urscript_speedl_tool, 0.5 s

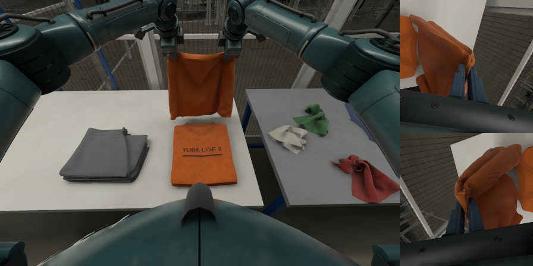R 103 246 622, -3 81 59, 2 59 -81, 8. L -98 234 606, -2 81 59, -2 -59 81, 7. Base. Head 0 48. Camera 1422, 0 74 67, 100 0 0

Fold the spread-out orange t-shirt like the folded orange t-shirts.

speedl(in_tool([0.001, 0.043, -0.069, -0.14, -0.04, -0.08]), a=5) # right
rq_move(240) # right
speedl(in_tool([0.001, -0.047, -0.071, 0.14, 0.05, -0.08]), a=5) # left
rq_move(246) # left
set_base([0.000, 0.000, 0.000])
set_head([0.00, 0.00])
